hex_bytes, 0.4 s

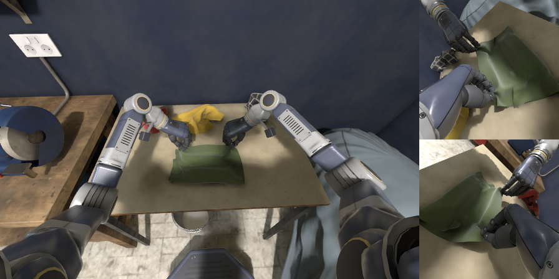R 92 546 423, -2 100 -1, -100 -2 -7, 0, tips 15 44 123, 25 44 124, 4 51 127, -13 47 122, -27 49 109. L -115 547 419, 0 100 0, -100 0 -6, 0, tips 14 -45 123, 20 -56 126, 4 -55 126, -13 -49 122, -27 -51 109. Base. Head -3 50. Camera 1402, 0 77 64, 100 0 0

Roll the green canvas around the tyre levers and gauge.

8327FB7BC800800800FFF8008008008008008008008008008008008008008008008328017B3800800800FED800800800800800800800800800800800800800800800800800800800800
